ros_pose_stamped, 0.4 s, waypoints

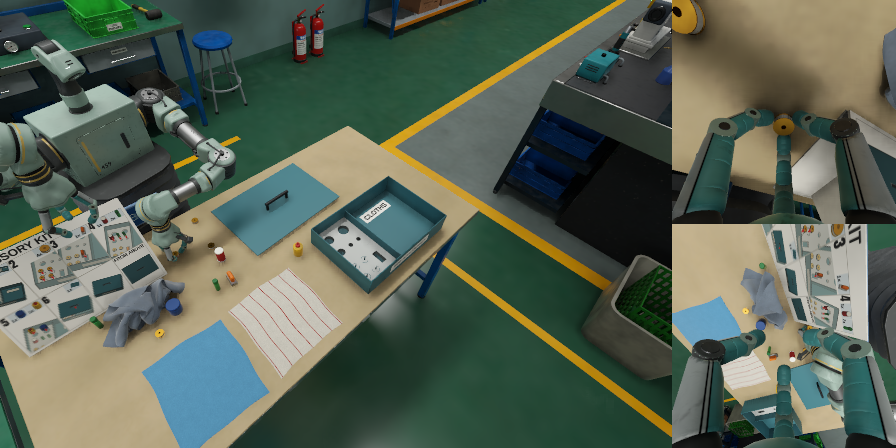R 438 -260 381, 0 0 -100, -50 87 0, 50, tips 0 -33 147, 29 17 147, -29 17 147. L 407 -78 15, 0 -3 -100, 77 -64 2, 26, tips 0 20 147, 19 -11 146, -18 -11 146. Base. Camera 1249 -343 1062, -34 54 -77, 81 59 5
right_pose: {position: {x: 0.4381, y: -0.2595, z: 0.3807}, orientation: {x: -0.256, y: 0.967, z: 0.002, w: 0.001}}
right_gripper: {position: 0.0499}
right_thumb: {thumb_x: 0.0000, thumb_y: -0.0326, thumb_z: 0.1467}
right_index: {index_x: 0.0287, index_y: 0.0165, index_z: 0.1465}
right_middle: {middle_x: -0.0287, middle_y: 0.0165, middle_z: 0.1465}
left_pose: {position: {x: 0.4067, y: -0.0776, z: 0.0148}, orientation: {x: 0.906, y: 0.424, z: -0.008, w: 0.013}}
left_gripper: {position: 0.0257}
left_thumb: {thumb_x: 0.0000, thumb_y: 0.0198, thumb_z: 0.1465}
left_index: {index_x: 0.0189, index_y: -0.0109, index_z: 0.1461}
left_middle: {middle_x: -0.0180, middle_y: -0.0106, middle_z: 0.1464}
base: {forward: 0.0000, left: 0.0000, turn_left: 0.000}

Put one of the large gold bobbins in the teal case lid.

right_pose: {position: {x: 0.4381, y: -0.2597, z: 0.3807}, orientation: {x: -0.256, y: 0.967, z: 0.002, w: 0.001}}
right_gripper: {position: 0.0501}
right_thumb: {thumb_x: 0.0000, thumb_y: -0.0327, thumb_z: 0.1467}
right_index: {index_x: 0.0285, index_y: 0.0165, index_z: 0.1468}
right_middle: {middle_x: -0.0285, middle_y: 0.0165, middle_z: 0.1468}
left_pose: {position: {x: 0.4064, y: -0.0781, z: 0.0135}, orientation: {x: 0.906, y: 0.424, z: -0.009, w: 0.014}}
left_gripper: {position: 0.0073}
left_thumb: {thumb_x: 0.0000, thumb_y: 0.0147, thumb_z: 0.1459}
left_index: {index_x: 0.0147, index_y: -0.0083, index_z: 0.1452}
left_middle: {middle_x: -0.0127, middle_y: -0.0070, middle_z: 0.1448}
